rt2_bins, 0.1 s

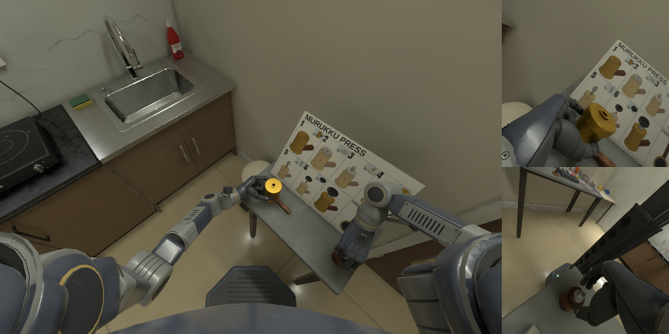R 213 -307 82, 0 0 -100, -90 43 0, 36, tips 15 21 125, 23 72 126, 6 73 125, -10 40 66, -21 39 60. L 451 -79 47, -16 -95 -25, -99 17 0, 34, tips 16 -13 125, 16 -79 125, 6 -45 63, -10 -43 56, -22 -42 51. Base. Head 0 57. Camera 102 -1 761, 54 0 -84, 0 -100 0

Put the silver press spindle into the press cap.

0 128 127 124 128 128 128 158 128 128 128 128 128 128 128 128 128 128 128 128 128 128 128 128 128 128 128 128 128 205 128 128 128 128 128 128 128 128 128 128 128 128 128 128 128 128 128 128 128 128
